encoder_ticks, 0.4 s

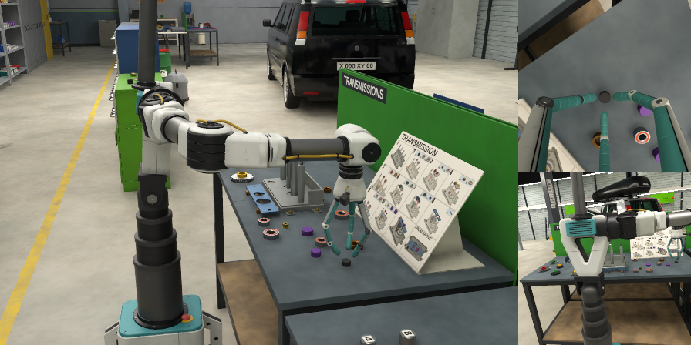R joints 104 78 -103 84 -88 86 64, 513 -507 45, 0 0 -100, -54 84 0, 35, tips 0 -23 199, 21 12 200, -21 12 200. Torso joints 283. Base. Camera 95 -1674 665, 15 94 -32, 99 -16 0
3236,2931,881,3003,1045,3029,2772,35,0,-23,199,21,12,200,-21,12,200,283,0,0,2048

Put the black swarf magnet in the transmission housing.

3199,2928,872,3000,1043,2984,2772,34,0,-23,200,21,12,200,-21,12,200,283,0,0,2048
